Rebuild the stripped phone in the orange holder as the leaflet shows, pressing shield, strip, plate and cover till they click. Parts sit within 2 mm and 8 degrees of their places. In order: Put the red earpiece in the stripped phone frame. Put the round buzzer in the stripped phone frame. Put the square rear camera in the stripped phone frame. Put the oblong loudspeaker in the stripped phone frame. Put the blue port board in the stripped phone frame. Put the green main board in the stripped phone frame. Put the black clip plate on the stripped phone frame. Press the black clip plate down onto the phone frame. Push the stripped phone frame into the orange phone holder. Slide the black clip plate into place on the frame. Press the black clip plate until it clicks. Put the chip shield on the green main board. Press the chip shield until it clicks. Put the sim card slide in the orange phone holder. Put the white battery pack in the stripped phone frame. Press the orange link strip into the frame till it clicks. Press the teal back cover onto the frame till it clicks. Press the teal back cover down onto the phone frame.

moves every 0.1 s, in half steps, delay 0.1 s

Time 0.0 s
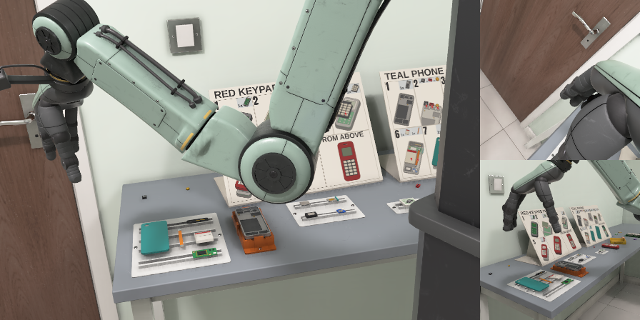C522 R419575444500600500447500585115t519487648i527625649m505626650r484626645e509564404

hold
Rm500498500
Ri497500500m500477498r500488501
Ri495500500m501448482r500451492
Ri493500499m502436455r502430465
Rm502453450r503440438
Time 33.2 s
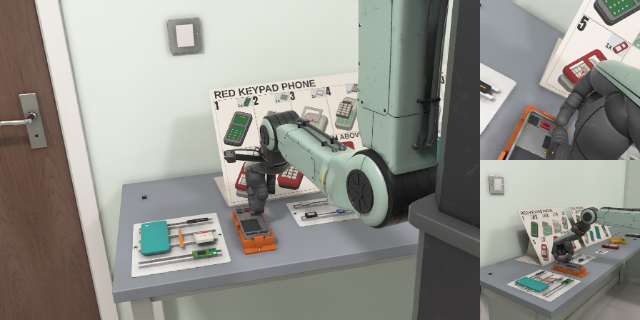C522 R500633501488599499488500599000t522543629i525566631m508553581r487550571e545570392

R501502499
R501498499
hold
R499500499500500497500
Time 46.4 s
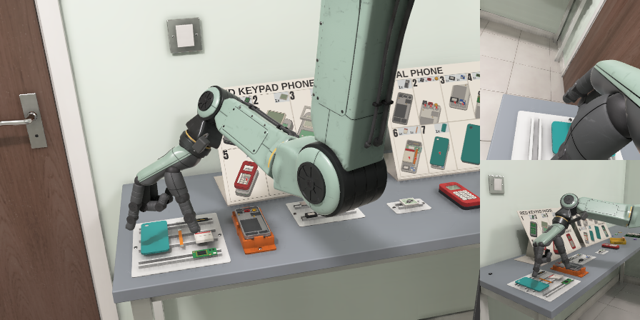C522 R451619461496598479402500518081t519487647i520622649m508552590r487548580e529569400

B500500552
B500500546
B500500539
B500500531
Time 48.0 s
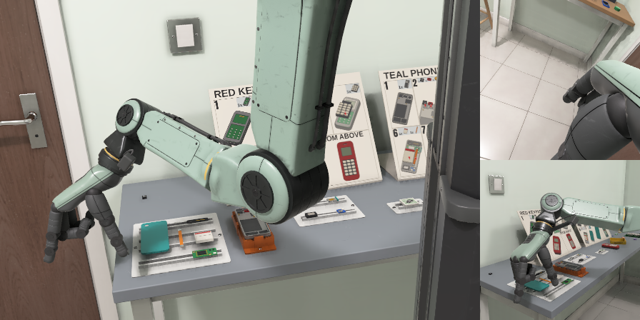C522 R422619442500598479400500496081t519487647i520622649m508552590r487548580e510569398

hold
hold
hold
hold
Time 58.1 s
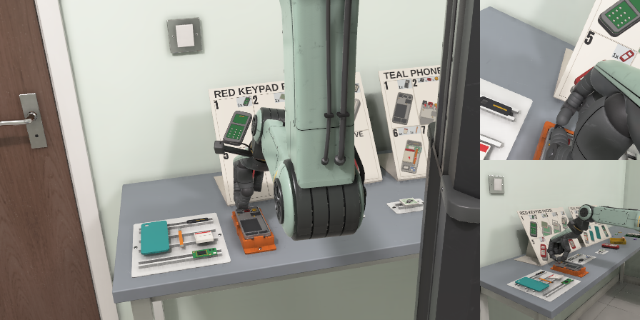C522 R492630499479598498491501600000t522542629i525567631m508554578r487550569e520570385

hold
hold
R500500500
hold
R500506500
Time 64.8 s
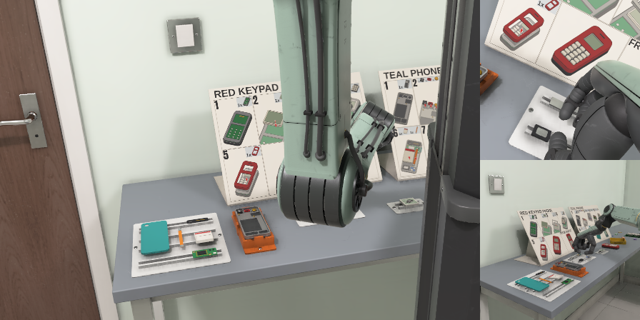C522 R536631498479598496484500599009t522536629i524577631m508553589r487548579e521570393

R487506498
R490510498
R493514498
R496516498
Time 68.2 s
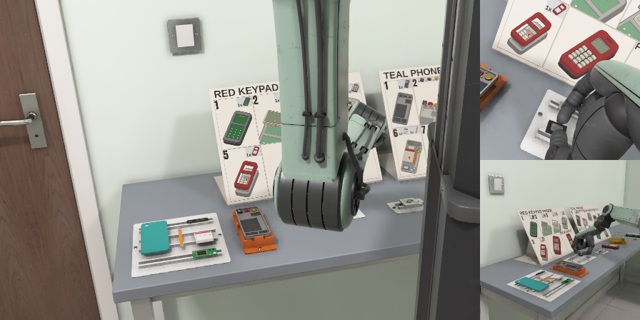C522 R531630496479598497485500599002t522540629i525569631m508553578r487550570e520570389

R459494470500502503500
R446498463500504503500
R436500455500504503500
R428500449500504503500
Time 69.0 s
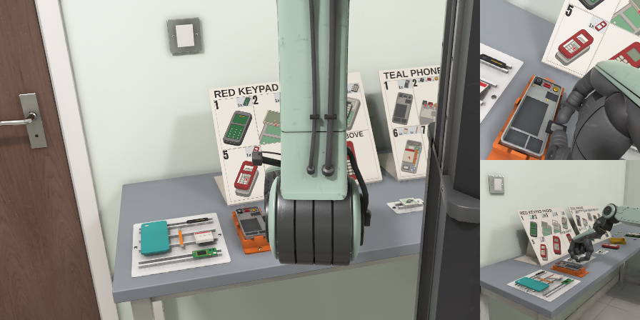C522 R505629478478597498490500600002t522540629i525569631m508553578r487550570e517567364

R467506476
R481510485
R492510494
R497508497
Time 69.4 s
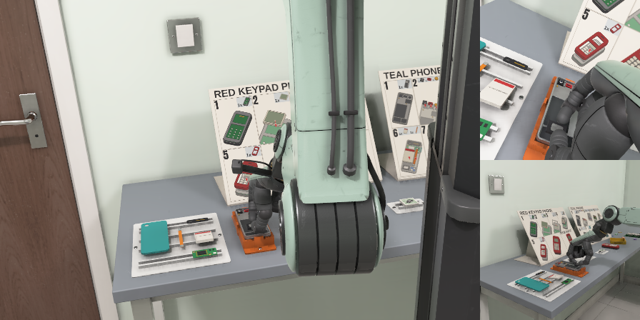C522 R499630474477597498491500600002t522540629i525569631m508553578r487550569e519566360

hold
hold
hold
R500508500494500503500
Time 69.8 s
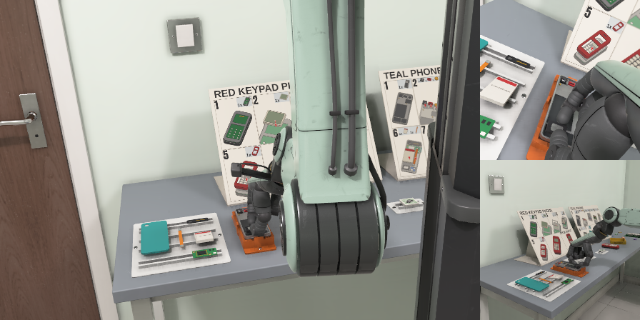C522 R499631474477597498491500600002t522540629i525569631m508553578r487550570e519566360

R500514503491498503500
R500510503494498503500
hold
hold
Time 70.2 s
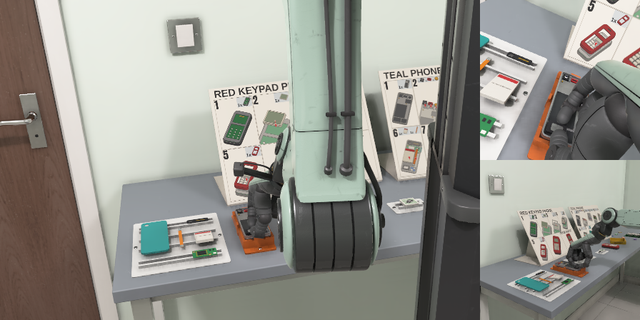C522 R499633474475597493490504599002t522540629i525569631m508553578r487550569e519567363

hold
hold
R500498500
R500498500497502506500
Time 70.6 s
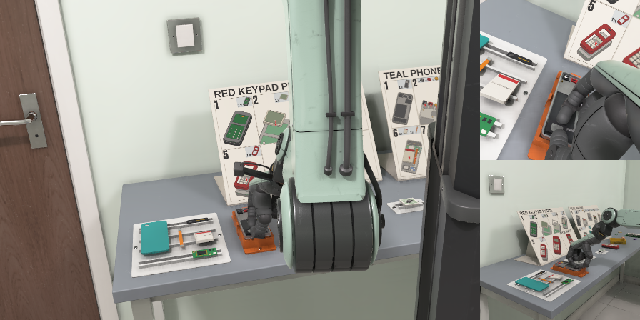C522 R499633474475597493490504599002t522540629i525569631m508553578r487550569e519567363

R501500499497502511500
R503502500497502508500
R500504500
hold
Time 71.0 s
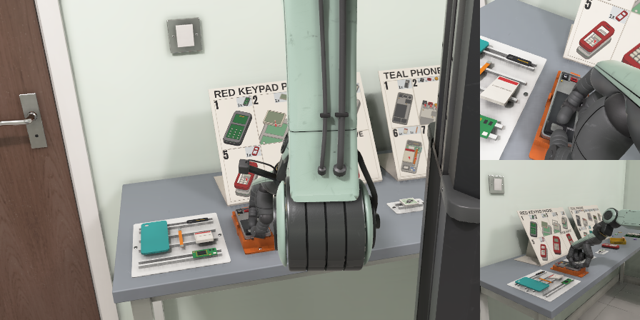C522 R499633474470595492491506599002t522540629i525569631m508553578r487550569e518567364

R500502500
hold
hold
hold
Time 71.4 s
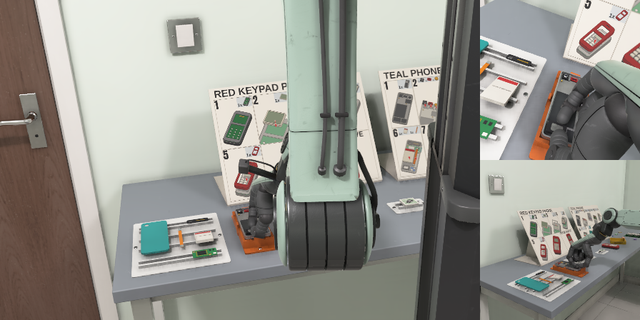C522 R499633474470595492491506599002t522540629i525569631m508553578r487550569e518567364

hold
hold
Ri500497499r500501500
Rt500501500i500499500
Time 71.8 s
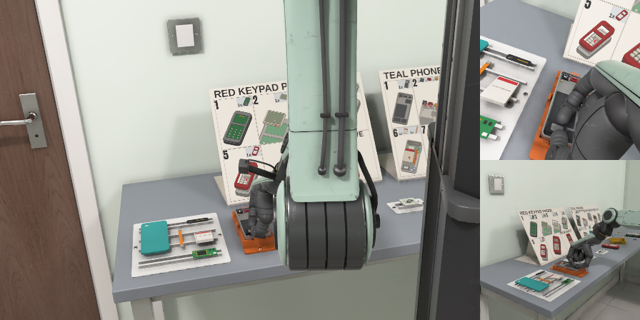C522 R499633474470595492491506599002t522540629i525569631m508553578r487550569e518567364

R500500500t500499500i500501500r500499500
Rr500499500
Rt500498500
Rt500498500i500502500
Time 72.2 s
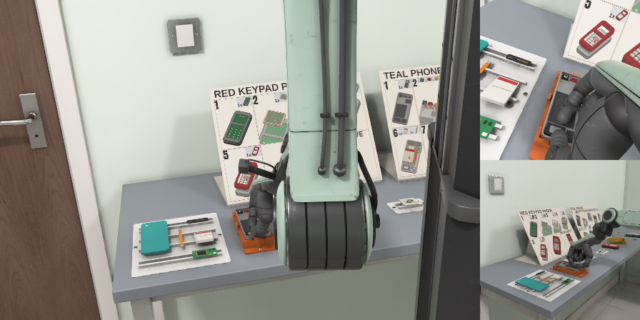C522 R499633474470595492491506599003t522539629i525570631m508553578r487549569e518567364

Rt500496500i500504500
Rt500494500i499506500m500500503r500500503
Rt500496500m500500507r500499506
Rt500499500m500500507r500499507
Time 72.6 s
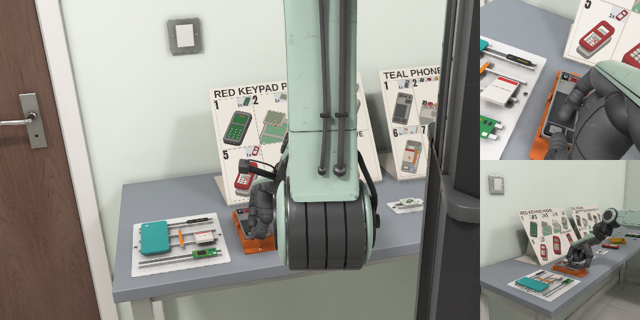C522 R499633474470595492491506599011t522534628i524576631m508553582r487549572e518567364

R500498500t500501500m500500507r500499506
R500492500t500502500r500500504
R501484499m500500503
R503482500r500500502
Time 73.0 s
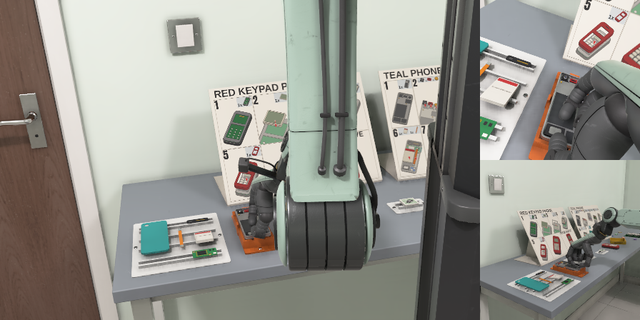C522 R499632474470595492491506599010t522535628i524577631m508552588r487548578e518567364

R506484500m500500501r500500501
R508488500
R511492500
R514494503
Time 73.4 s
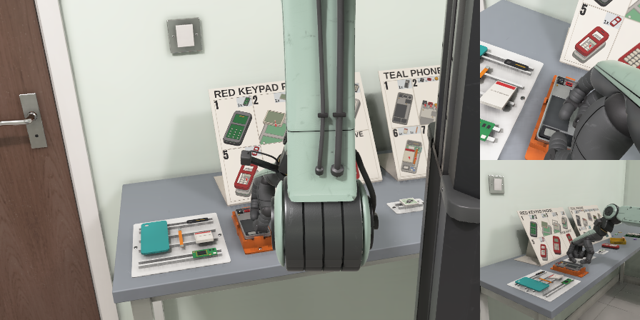C522 R501628474470595492491506599009t522536628i524577631m508552589r487548580e517567364

R514496503
R508498500
hold
hold
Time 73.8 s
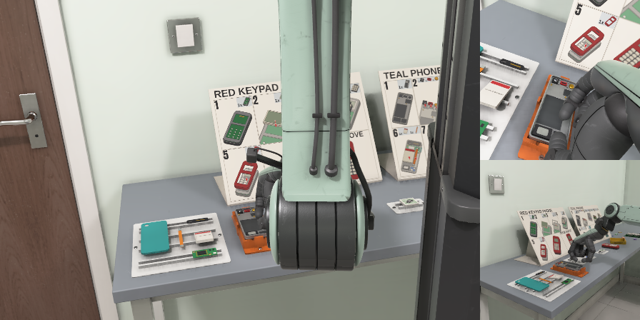C522 R503628474469595492491506599009t522536628i524577631m508552589r487548580e516567364

R515500508501500499500
R533500518
R549500526501498499500
R560500532502498496500
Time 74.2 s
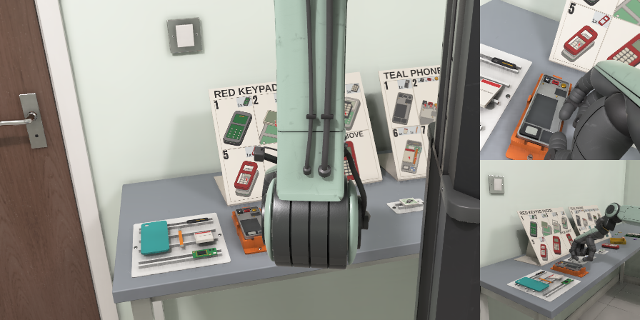C522 R509628477470595492491505599009t522536628i524577631m508552589r487548580e515568368

R571500538502498496500
R581498542503498494500
R586498545504496493500
R588500544504496493500
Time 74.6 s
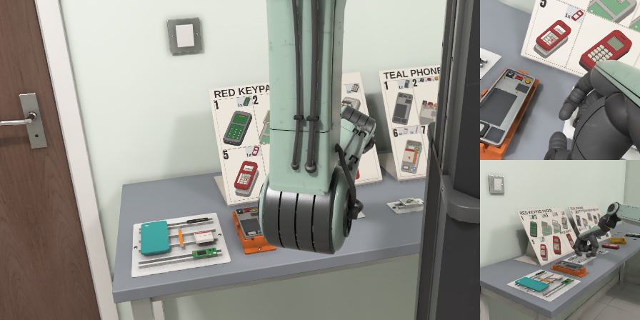C522 R527628486473596494489503599009t522536628i524577631m508552589r487548580e516570381

R588500544504498493500
R583500542502498493500
R574498538502498493500
R562498535503498494500
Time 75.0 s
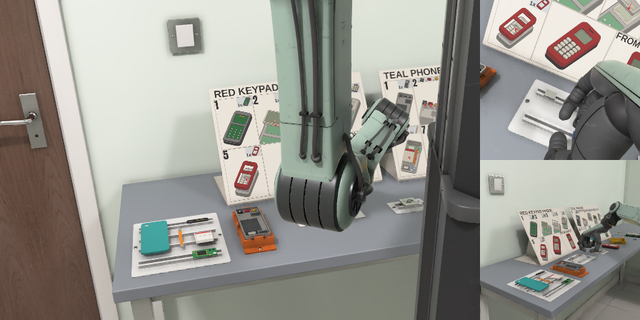C522 R545628496477597496487501599009t522536628i524577631m508552589r487548580e523570395

R549500526
R536500518
R521504511500500497500
R510508505
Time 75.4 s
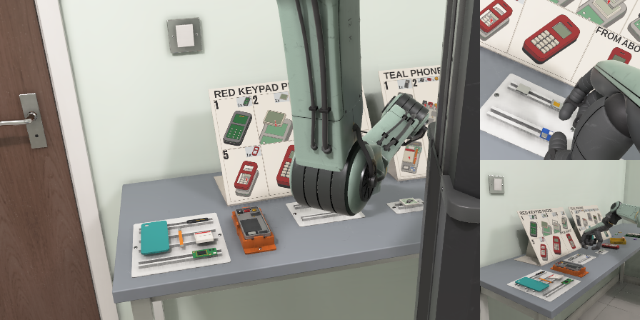C522 R553628500478598497486500599009t522536628i524577631m508552589r487548580e527569400

R503506500501500499500
hold
hold
R494500503
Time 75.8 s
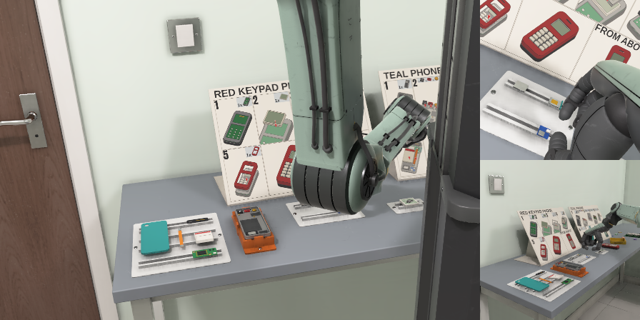C522 R554629500479598497486500599009t522536628i524577631m508552589r487548580e527569401

R488504505
R488508505
R491512503
R493514501
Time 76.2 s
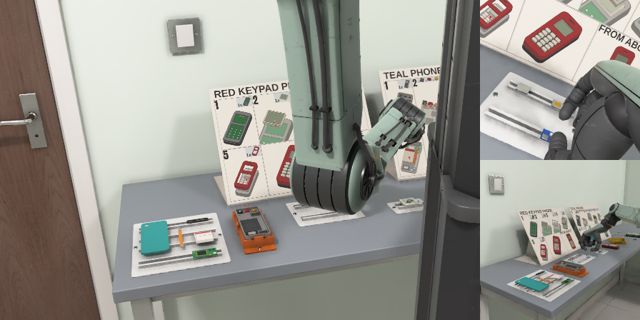C522 R552631501479598497486500599009t522536628i524577631m508552589r487548580e527569401

R494518500500498500500
R496522501
R499522501
R500522500
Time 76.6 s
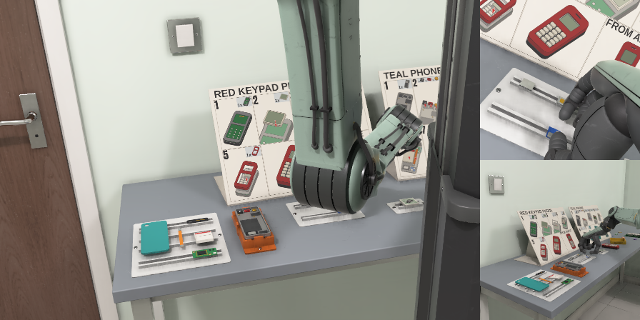C522 R551635501479598497485500599009t522536628i524577631m508552589r487548580e527569401

R500520500
hold
hold
R500500500
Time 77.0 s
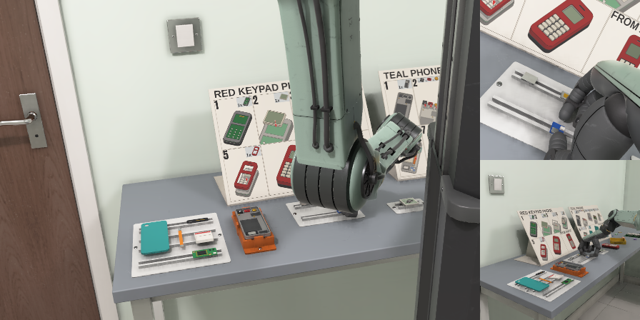C522 R551638501479598497485500599009t522536628i524577631m508552589r487548580e527569402

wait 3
R500500500
hold
hold
Rt500503500i500496499
Rt500504500i500494499
Rt500504500
Ri500495500
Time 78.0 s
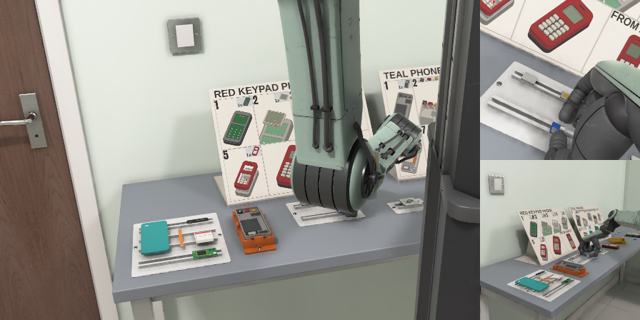C522 R551638501479598497485500599006t522538629i524573630m508552589r487548580e527569402

Ri500496500
Rt500501500i500495500
Rt500500499i500499499
Rm500500497r500500497
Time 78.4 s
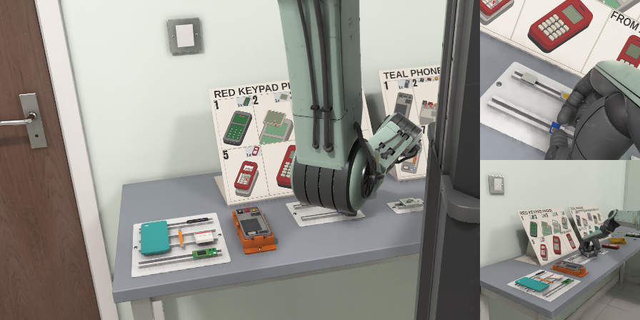C522 R551638501479598497485500599002t522539629i524569631m508552589r487548580e527569402

R500498500t501503499i501497499m500500496r500500496
R500490500
R500484500m500500496r500501497
R500480500t500503499
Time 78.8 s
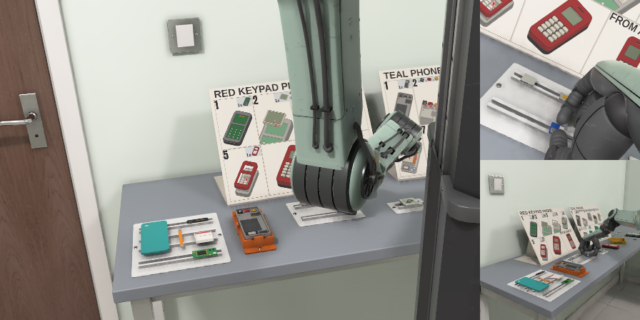C522 R551637501479598497485500599002t522539629i525569631m508552585r487548576e527569402

R500484500r500501498
hold
hold
hold
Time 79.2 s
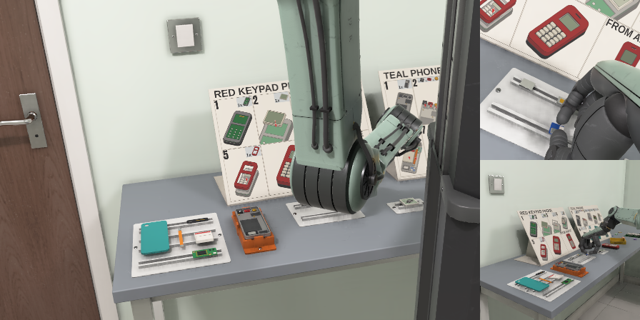C522 R551634501479598497485500599002t522539629i525569631m508552583r487550574e527569401

R499488499
R493476496500500503500
R483476491
R475484485
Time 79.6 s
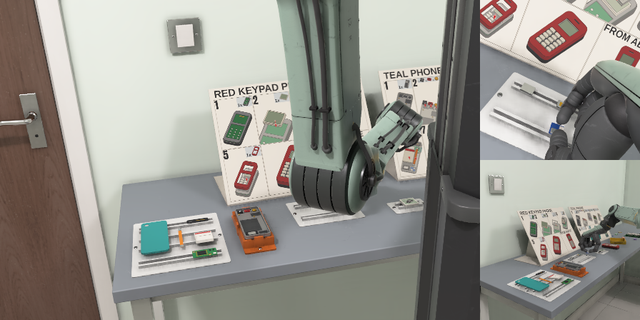C522 R549630501478598497485500599002t522539629i525569631m508552583r487550574e526569400

R461490476
R451494471
R440498465500500503500
R429500459
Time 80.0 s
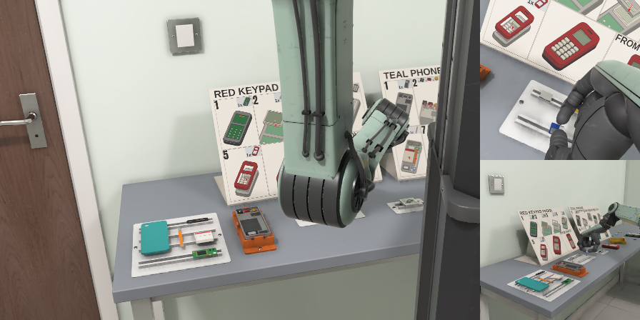C522 R539629494478597497485500599002t522539629i525569631m508552583r487550574e521570391

R422500455501500504500
R418500453501500504500
R417502452500500506500
R420502452
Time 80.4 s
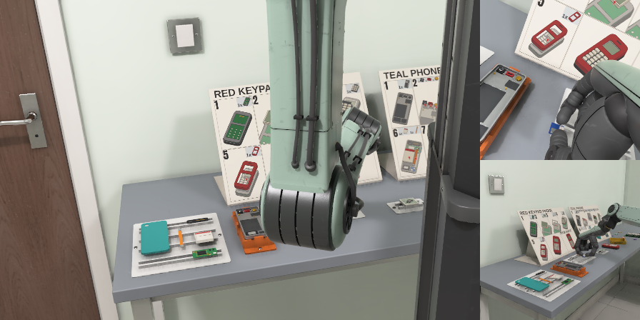C522 R521629484476597497486499599002t522539629i525569631m508552583r487550574e515569376

R429502459501500504500
R442502467
R454502474500500503500
R467504479
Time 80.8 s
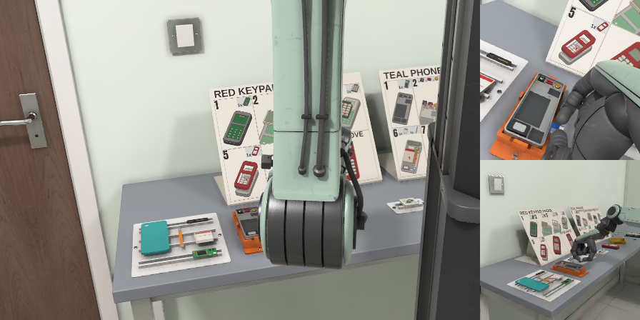C522 R509629477475597498486499599002t522539629i525569631m508552583r487550574e514568367

R481508488500500503500
R490512495
R497508500
hold
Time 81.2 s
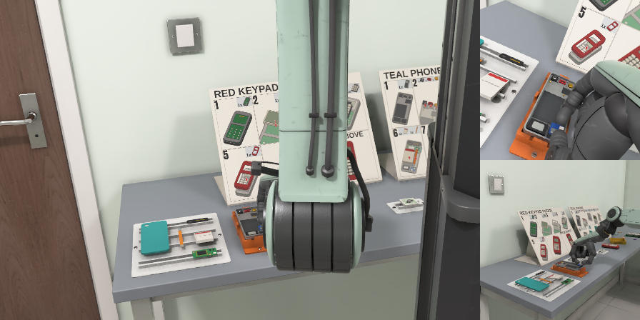C522 R505631475474596497486499599002t522539629i525569631m508552583r487550574e515567363

hold
hold
R500508500497500500500
R500516500496502498500
hold
